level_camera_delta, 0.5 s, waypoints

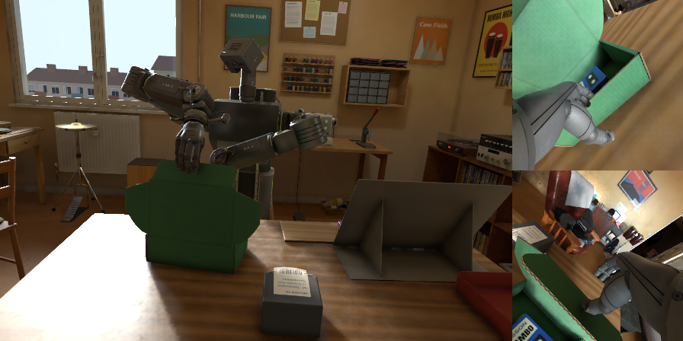R -143 219 845, -2 99 -14, 0 -14 -99, 45, tips 13 10 104, 18 69 106, 3 68 105, -11 69 102, -22 68 93. L -126 436 1016, 0 100 0, 21 0 98, 50, tips 13 -8 104, 17 -71 105, 3 -71 105, -11 -71 102, -23 -73 91. Base. Camera 494, 1 25 97, 100 -6 0

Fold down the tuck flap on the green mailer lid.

R501534504500500500498t500502500i500499500m500499500r500497500l499502498 L500500500500500500499t500501500i501501500m500500500r500500500l500500500 B500500500
